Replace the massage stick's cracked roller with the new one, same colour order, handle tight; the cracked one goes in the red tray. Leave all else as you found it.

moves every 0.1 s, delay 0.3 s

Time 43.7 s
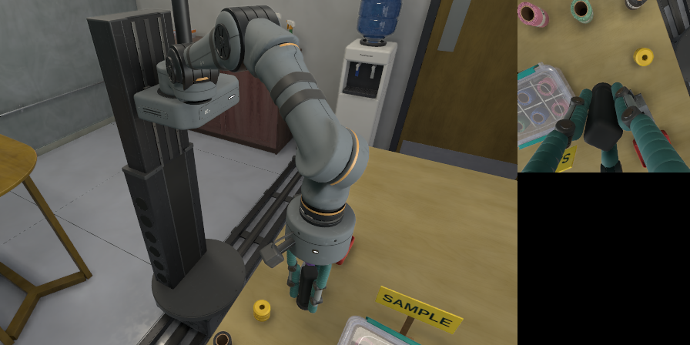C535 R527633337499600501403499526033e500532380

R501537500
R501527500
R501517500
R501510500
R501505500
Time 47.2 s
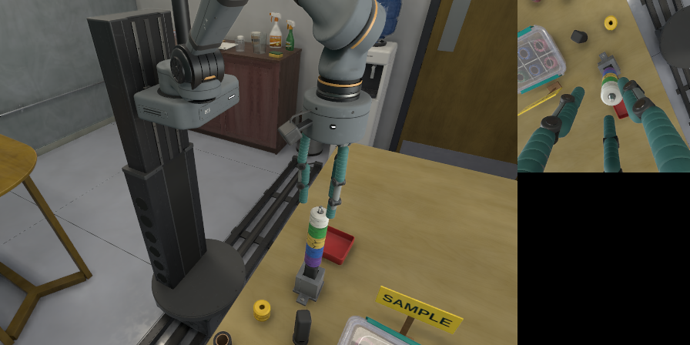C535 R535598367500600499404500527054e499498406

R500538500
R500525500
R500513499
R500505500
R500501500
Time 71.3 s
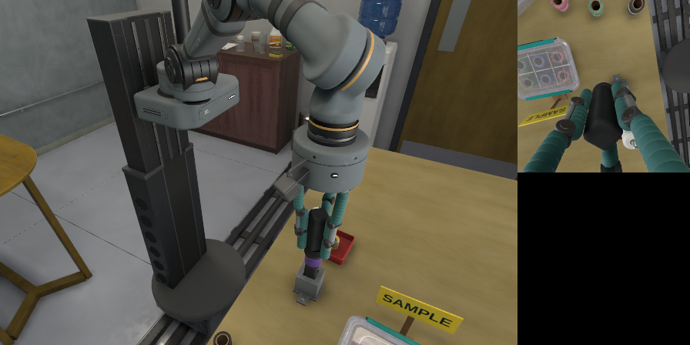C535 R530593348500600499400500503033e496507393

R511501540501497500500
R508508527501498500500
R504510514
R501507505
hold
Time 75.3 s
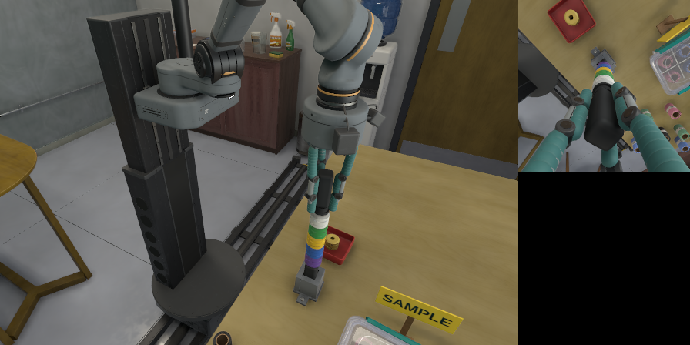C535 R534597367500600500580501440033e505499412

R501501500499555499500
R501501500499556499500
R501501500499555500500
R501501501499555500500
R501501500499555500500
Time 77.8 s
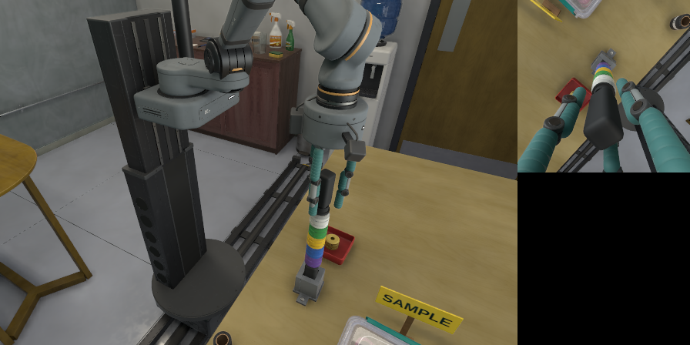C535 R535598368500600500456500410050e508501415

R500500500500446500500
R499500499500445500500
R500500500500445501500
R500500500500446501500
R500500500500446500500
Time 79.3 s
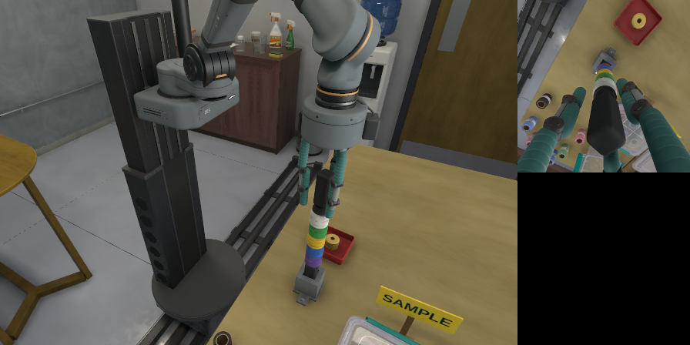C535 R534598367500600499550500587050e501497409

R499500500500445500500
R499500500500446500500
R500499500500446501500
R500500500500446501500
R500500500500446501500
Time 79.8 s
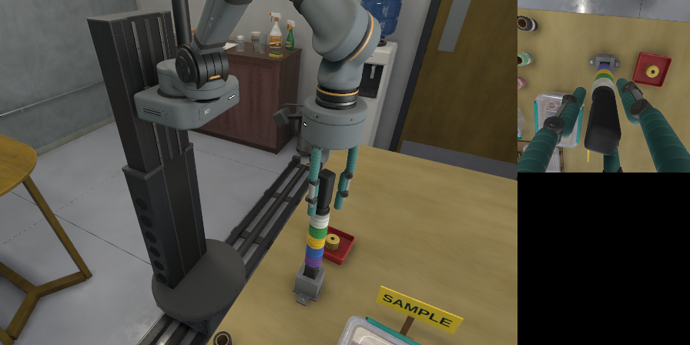C535 R534598367500600499451501587050e498497407

R500500499500445500500
R500500499500449500500
R500500500500468500500
hold
R500500500
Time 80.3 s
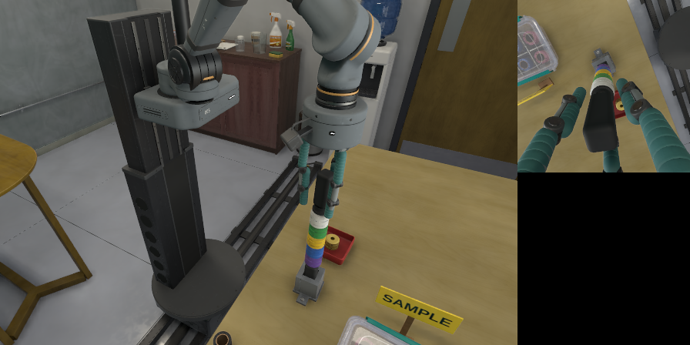C535 R534598367500600500400500505050e497498406

R500500500500501500478
hold
R500500500500500500500
hold
hold
hold
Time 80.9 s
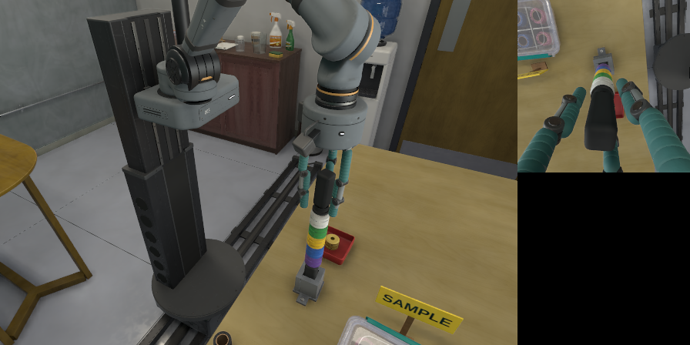C535 R534597367500600500400500495050e497498406

hold
hold
hold
hold
R500500500500504500500
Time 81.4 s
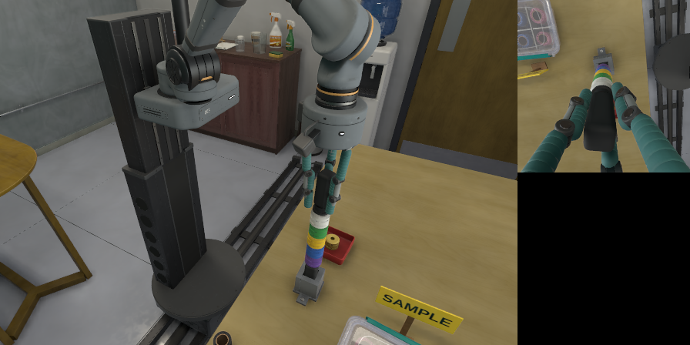C535 R534597367500600500400500495033e497498406

R500500500500523500500
R500500501500543500500
R501500501500553500500
R501500501500554500500
R501500501500554499500
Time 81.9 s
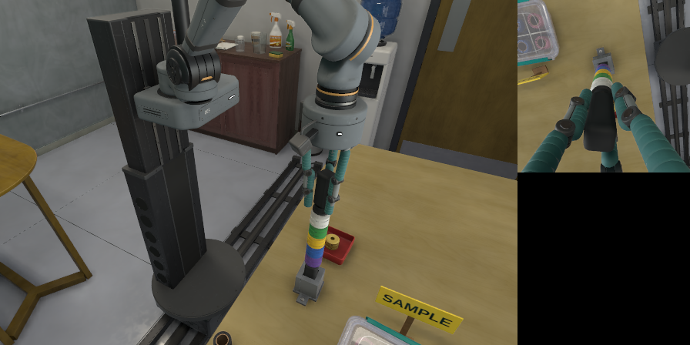C535 R534597367500600500404500528033e497498406

R501500501500554499500
R501500500500554499500
R502500500500555499500
R502500500500555499500
R502500500500554499500
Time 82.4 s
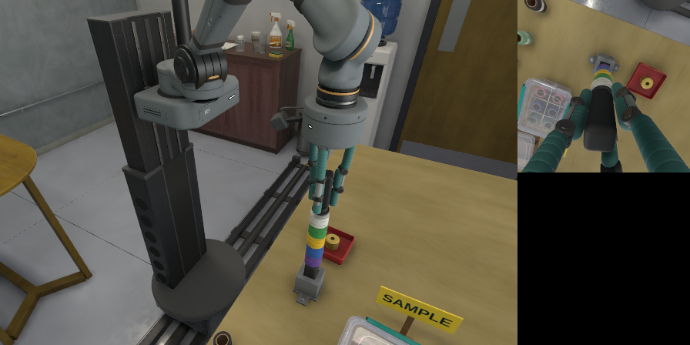C535 R535598368499600500464500593033e500497408

R501500499500554498500
R501500499499555498500
R502500499499555499500
R502500498499555499500
R501500498499554499500
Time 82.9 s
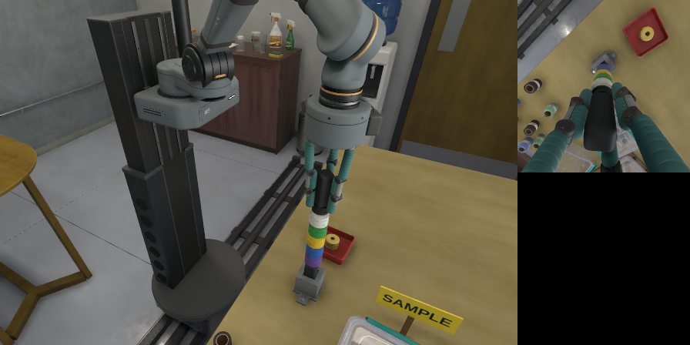C535 R535598368499600500570500572033e502498409

R500500498499554498500
R500500498499554499500
R500500498499555499500
R500500498499555499500
R500500498499554500500
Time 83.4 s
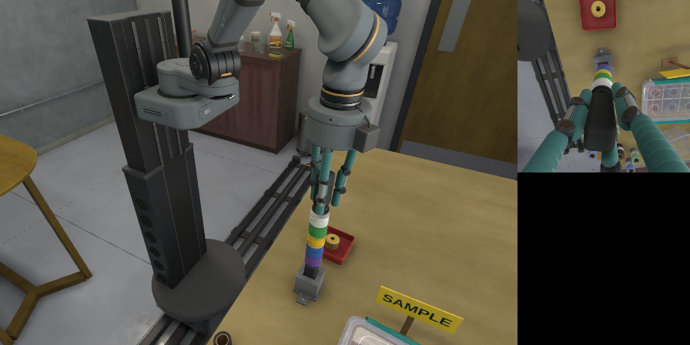C535 R535598367500600501599500488033e505499410

R499500499499554500500
R499500499499554500500
R499500499499555500500
R499500499499555500500
R498500500499555500500
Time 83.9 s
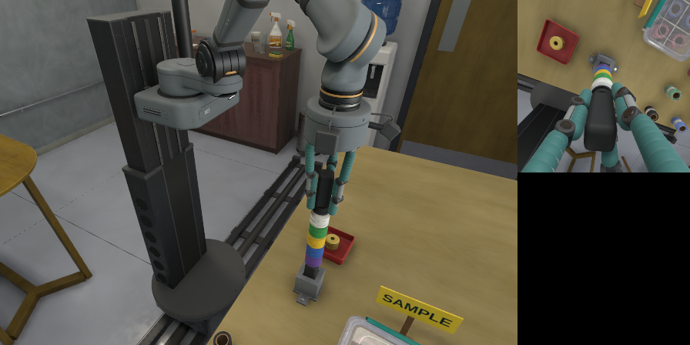C535 R535598367500600501531501405033e506500412

R499500500499554500500
R499500500499554500500
R499500500500551500500
R499500500500532500500
R500500500499511500500
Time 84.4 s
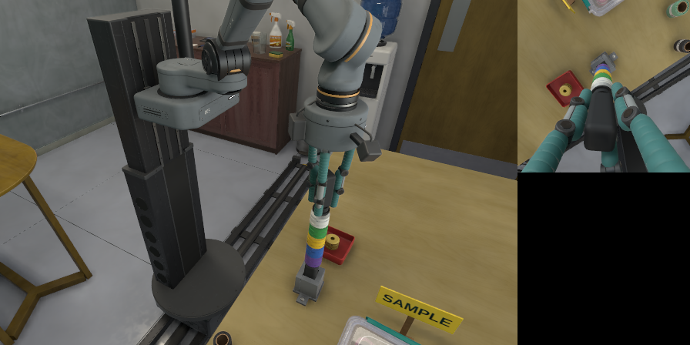C535 R535598367500600500435500424033e507501414

hold
hold
R500500499500500500517
hold
R500500500
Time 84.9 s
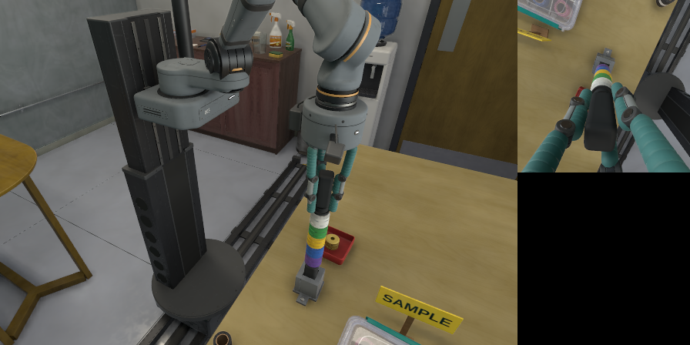C535 R534598367500600500416500446032e508502415

hold
hold
hold
R500500500500496500500
R500500500500477501500
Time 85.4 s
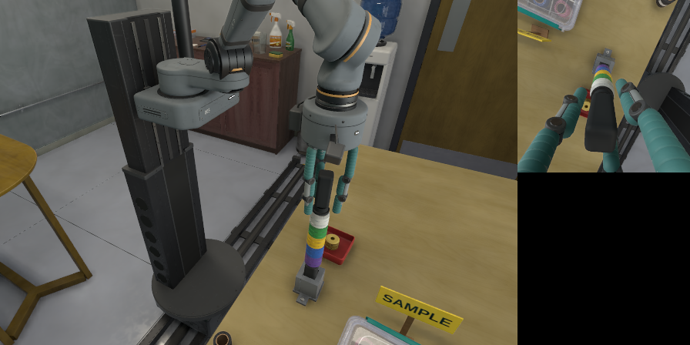C535 R534598367500600500416500446050e508502415

R500500500500457501500
R500500500500448500500
R501500500500446500500
R501500500500446500500
R500500500500446500500
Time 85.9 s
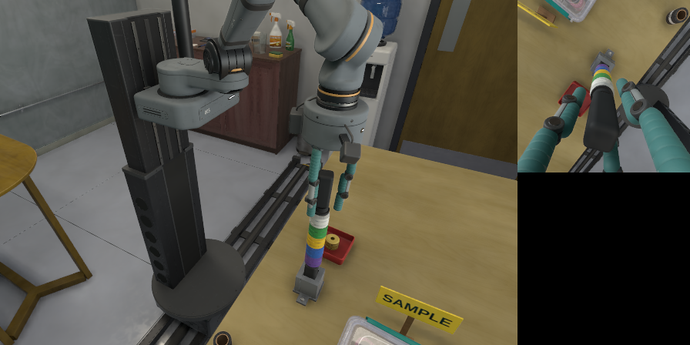C535 R534598367500600500447500415050e507501414

R500500500500445500500
R500500500500445500500
R501500499500445500500
R501500500500446501500
R500500500500446501500
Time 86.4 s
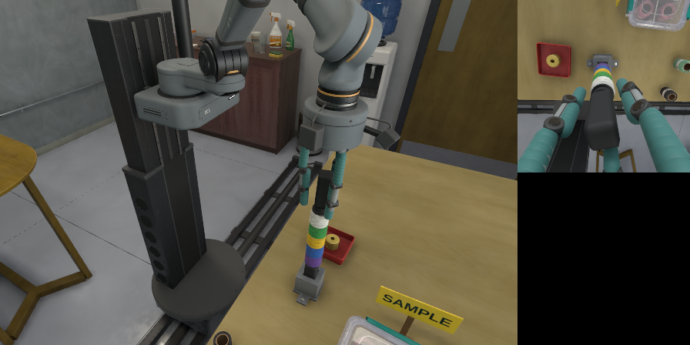C535 R535598367500600500545500411050e506499412

R500500500500446500500
R500500500500446500500
R500500500500446500500
R501500500500445500500
R501500500500445501500
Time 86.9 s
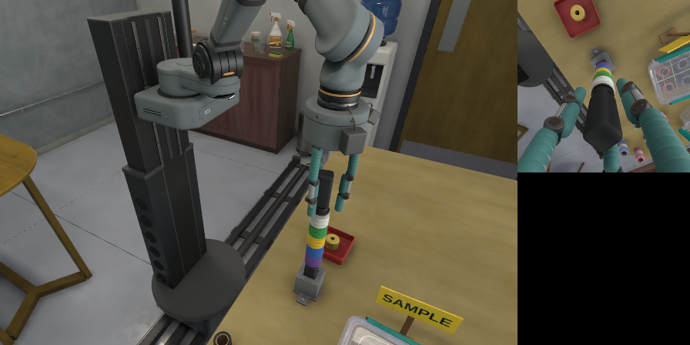C535 R535598367500600500600500493050e504498410

R500500500500446501500
R500500500500446501500
R500500500500446500500
R501500500501445500500
R500500500500446501500
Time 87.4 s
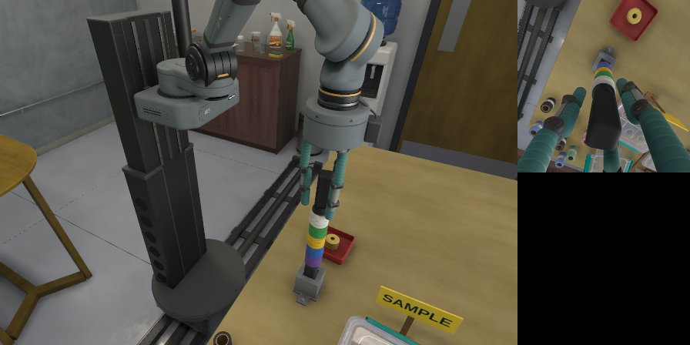C535 R535598367500600499558501582050e502498409

R500500499500446501500
R501500500500445500500
R501500500500445500500
R500500500500446501500
R500500500500446501500
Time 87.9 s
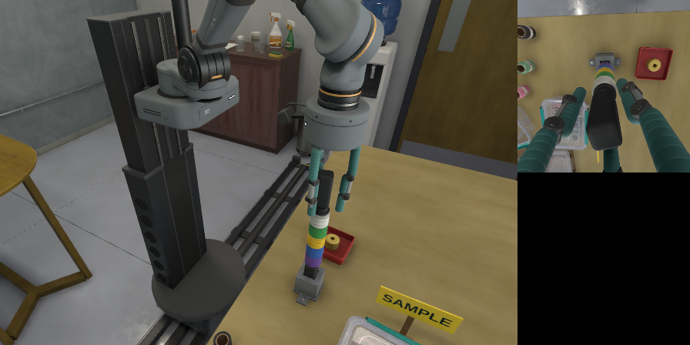C535 R535598367500600500460500592050e500498407

R501500500500446500500
R500500500500449500500
R500500500500468500500
R500500500500489500500
hold
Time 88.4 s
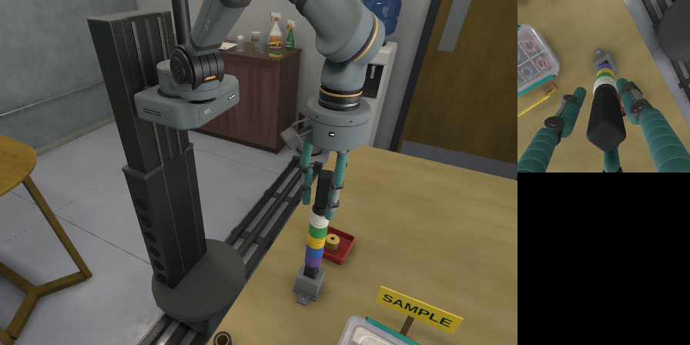C535 R535598367500600500400500505050e498499405

R500500500500500500478
hold
hold
hold
hold
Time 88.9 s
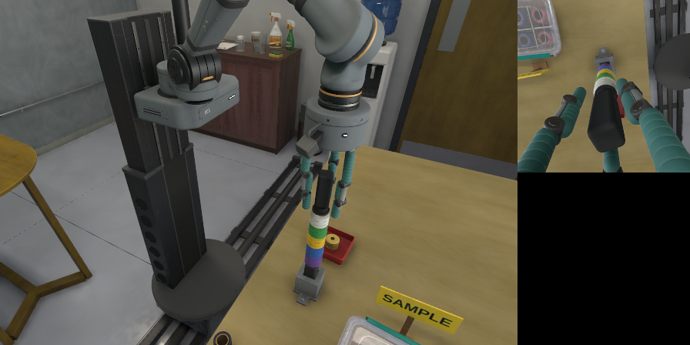C535 R535598367500600500400500495041e498499405

hold
R500500500500504500500
R500500500500523500500
R499500500500543500500
R499500500500553500500
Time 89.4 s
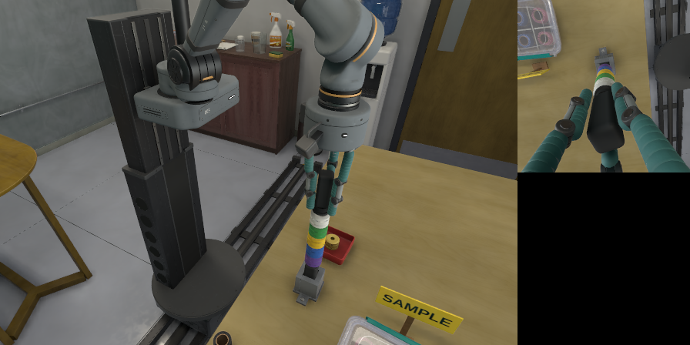C535 R535598367500600500400500495033e498499405

R499500500500554499500
R499500500500554499500
R499500500500555499500
R500500501500555499500
R500500501500554499500
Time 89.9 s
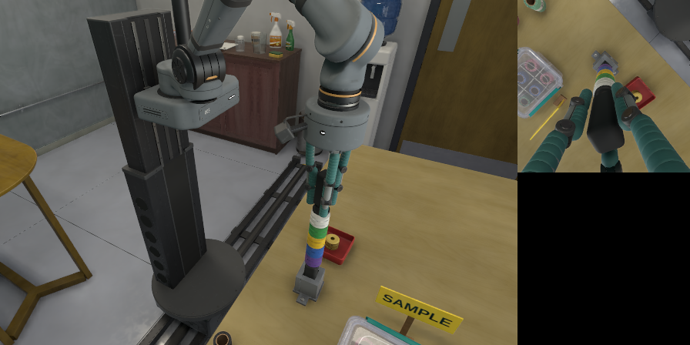C535 R535598367500600500430500571033e499498406

R500500501500554499500
R500500501500555498500
R500500501499555498500
R501500501499555499500
R501500500499555499500
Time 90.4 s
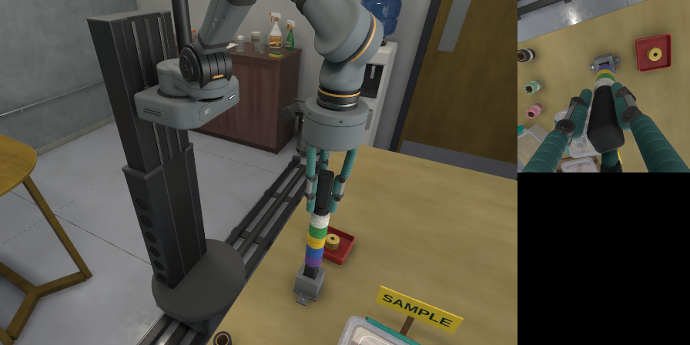C535 R534598367499600500525500597033e501498408

R501500500499554499500
R501500500499554499500
R501500500499555499500
R501500500499555499500
R502500500499555499500
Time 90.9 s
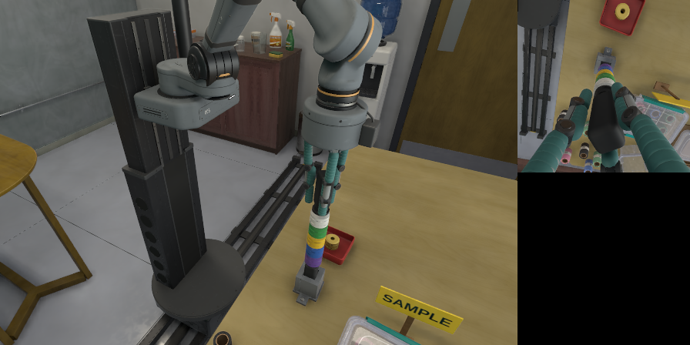C535 R534598368500600500598500519033e503498410

R502500500499554499500
R502500499499554499500
R501500499499555499500
R501500499499555499500
R501500498499554499500
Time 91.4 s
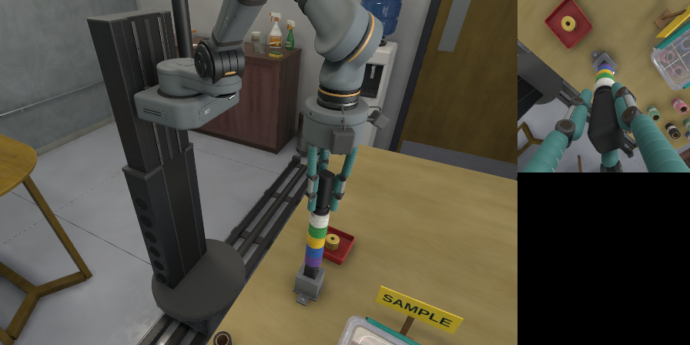C535 R535598368500600500574500433033e506499412

R501500498499554499500
R501500498499555500500
R501500498499555500500
R500500498499554499500
R499500498499551499500
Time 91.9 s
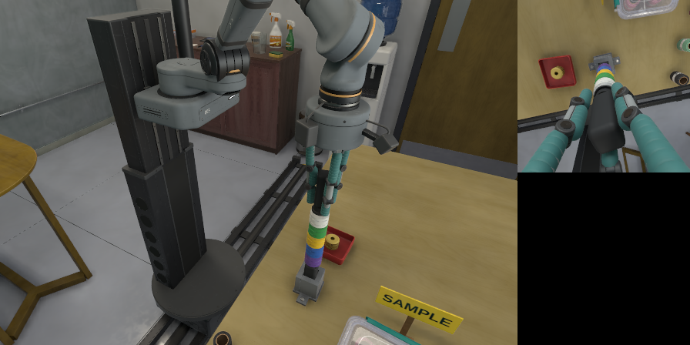C535 R535598368500600501480501402033e508501414

R500500499499532500500
R501500499499511500500
hold
hold
R500500500499500500517
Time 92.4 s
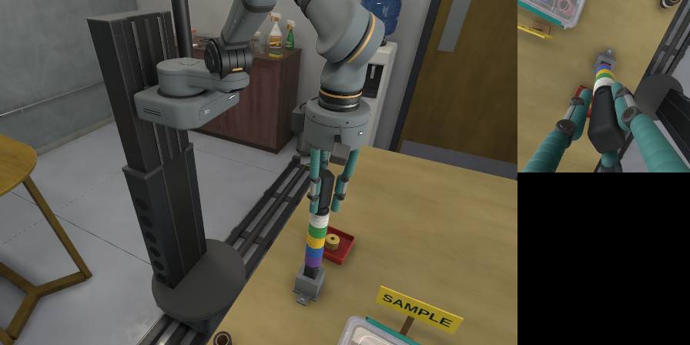C535 R536598367500600501416500446033e509503414

hold
hold
hold
hold
hold
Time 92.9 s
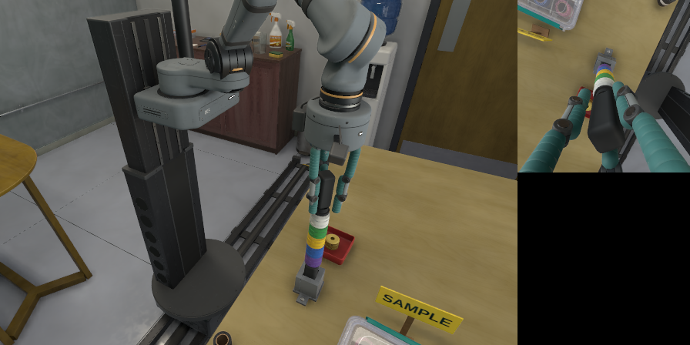C535 R536598367500600500416500446048e509502415

R500500500500496500500
R500500500500477500500
R500500500500456500500
R500500500500446500500
R499500500500444501500
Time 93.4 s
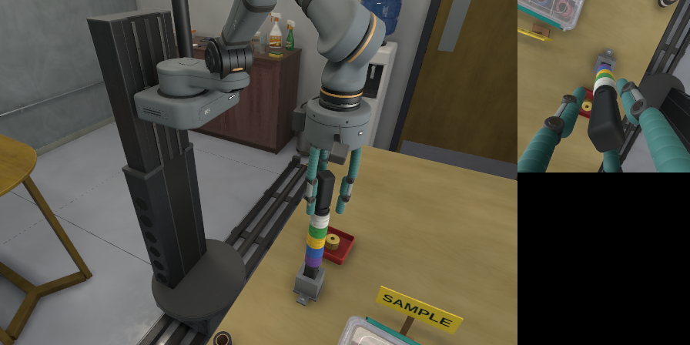C535 R536598367500600500420500440050e509502415

R500500499500445501500
R500500500500445500500
R500500500500444500500
R500500500500445500500
R500500500500445501500
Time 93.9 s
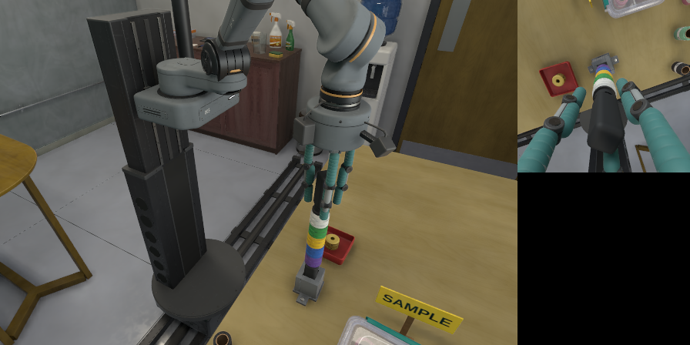C535 R536598367500600500518500402050e507500413

R500500500500444501500
R500500500500444500500
R500500500500445500500
R500500500500445501500
R500500500500444501500
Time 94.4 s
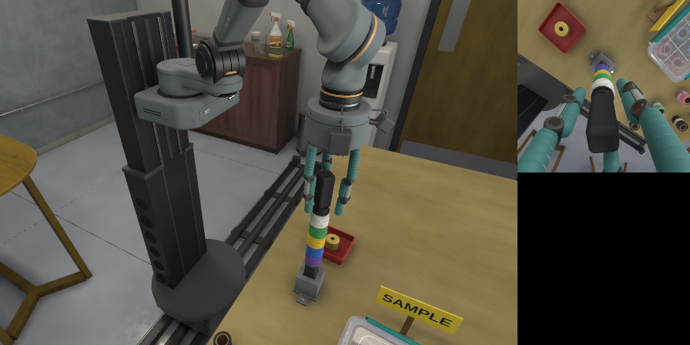C535 R536598367500600499590500457050e505499411

R500500500501445500500
R500500500501445500500
R500500500500444501500
R500500500500445501500
R501500500500445500500
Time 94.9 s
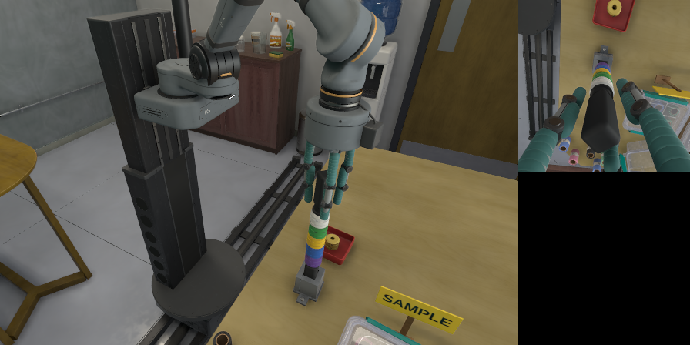C535 R536598367500600500583500556050e503498409

R500500500500449500500
R499500500500468500500
R500500500500489500500
hold
R501500500500500500478
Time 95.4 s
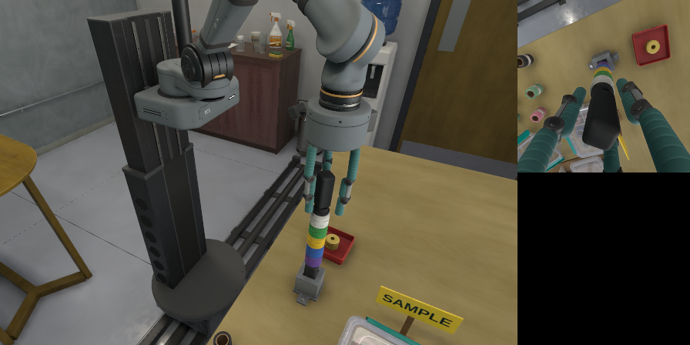C535 R535598367500600500499500600050e501498408

R500500500
hold
hold
hold
hold
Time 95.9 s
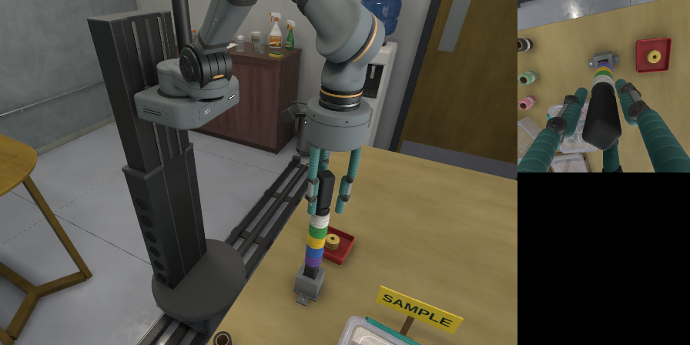C535 R536598367500600500495500600038e501498408

R500500500500504500500
R500500500500523500500
R499500499500544500500
R499500499500554500500
R499500500500556499500
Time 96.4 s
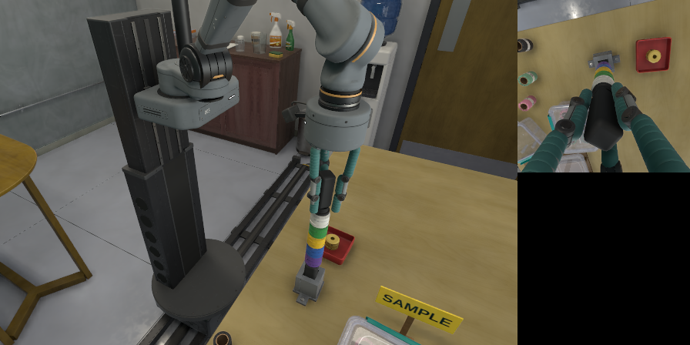C535 R536598367500600500501500600033e501498408

R499500500500555499500
R499500500500555499500
R499500500500556499500
R499500500500556499500
R500500500500555498500
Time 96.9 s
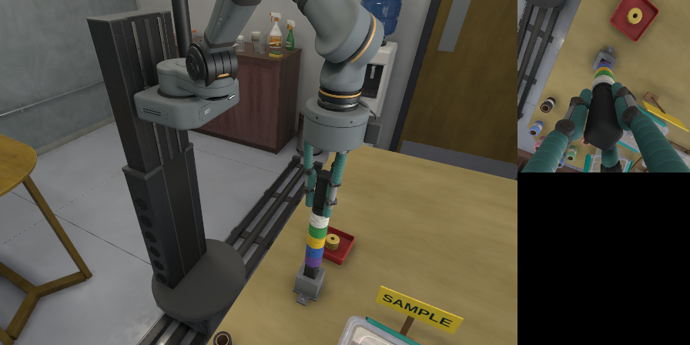C535 R535598367499600500585501552033e503498410

R500500501500555498500
R500500501499555499500e499498503
R500500501499556499500
R500500500499556498500
R500500500499556499500
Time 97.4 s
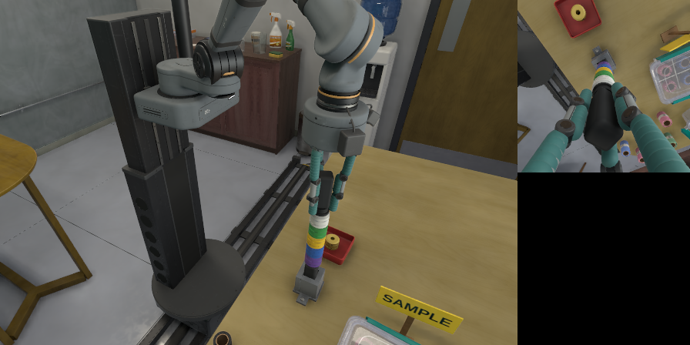C535 R534598367499600500583501444033e505499411

R501500501499555499500
R501500500499555499500
R501500500499555500500
R501500500499555500500
R501500500499555500500
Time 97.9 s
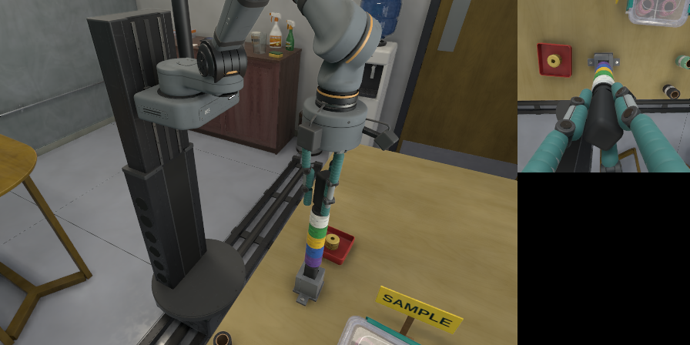C535 R534598368500600501502501400033e506499413

R501500500499552500500
R500500500499533500500
hold
hold
hold
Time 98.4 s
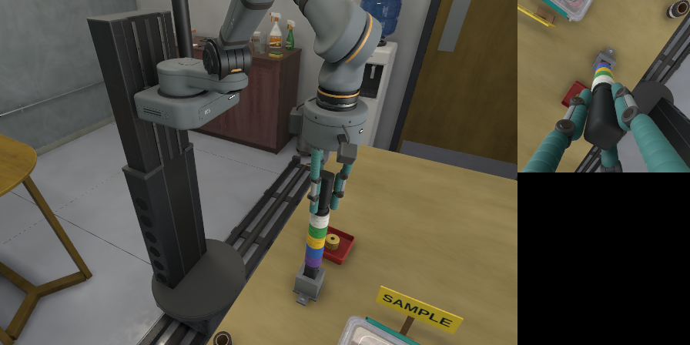C535 R535598368500600500418500442033e508501415

R500500500499500500517
hold
hold
hold
hold
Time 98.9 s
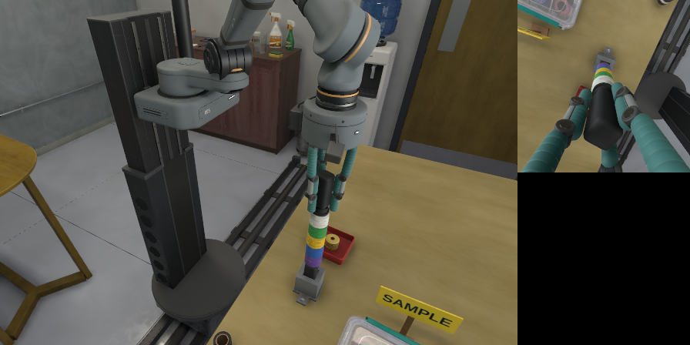C535 R535598368500600500416500446043e508501415

hold
R500500500500487501500
R500500500500465501500
R500500500500450501500
R500500499500446500500
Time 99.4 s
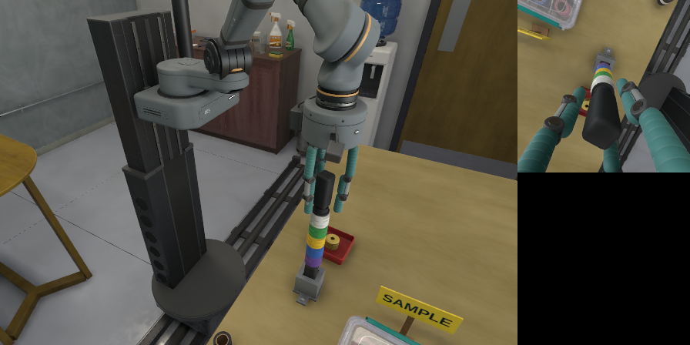C535 R535598368500600499420500440050e508501415

R500500500500444500500
R500500500500444501500
R500500500500444501500
R500500500500445500500
R500500500501445500500
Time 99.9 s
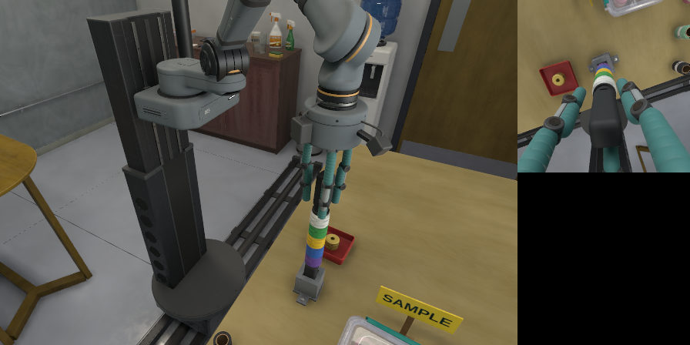C535 R535598368500600499518499402050e506499414

R500500500501444501500
R501500500500444501500
R501500500500444500500
R500500500500445500500
R499500500500445500500
